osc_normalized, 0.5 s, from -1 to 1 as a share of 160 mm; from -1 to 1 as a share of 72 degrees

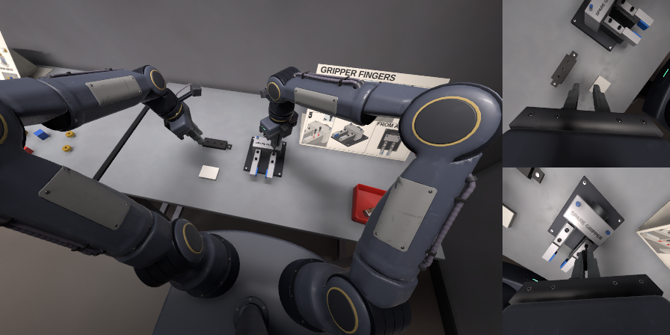R 462 30 127, -1 0 -100, 73 -68 0, 4. L 409 279 157, 18 -30 -94, -85 -52 0, 25. Base. Head 13 58. Camera 39 17 644, 51 12 -85, 23 -97 0

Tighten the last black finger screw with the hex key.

[-0.003, 0.001, 0.005, 0.000, 0.002, 0.811, 1.00, 0.000, 0.000, 0.000, 0.000, 0.000, 0.000, 0.54, 0.000, 0.000, 0.000, 0.000, 0.000]
